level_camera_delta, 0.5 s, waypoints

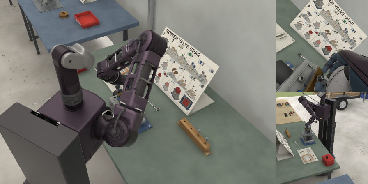R -55 893 915, 0 100 0, 84 0 54, 12, tips 15 22 91, 14 57 92, 5 36 63, -8 34 55, -18 32 50. Base. Camera 1080, 1 70 71, 100 -1 0

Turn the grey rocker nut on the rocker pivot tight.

R500500500500500500491t500505500i501492500m501500500r500501499l500500500 B500500500
